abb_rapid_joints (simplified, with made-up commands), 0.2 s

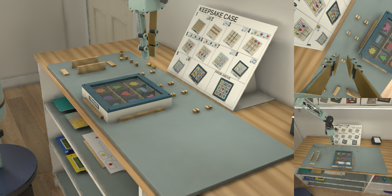R joints 80 39 96 -1 43 28, 170 -806 117, 0 -3 -100, -95 30 -1, 30. Torso joints 48. Base. Camera -1074 -1293 546, 84 33 -43, 37 -93 0
MoveAbsJ [79.9,38.8,96.0,-0.7,43.4,28.0], v10, fine, tool0;
g_MoveTo 30.3;
Set_torso [47.7];
Set_base [0.0,0.0,0.0];

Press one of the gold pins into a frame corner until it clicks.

MoveAbsJ [76.4,38.4,98.2,0.1,41.7,23.4], v300, fine, tool0;
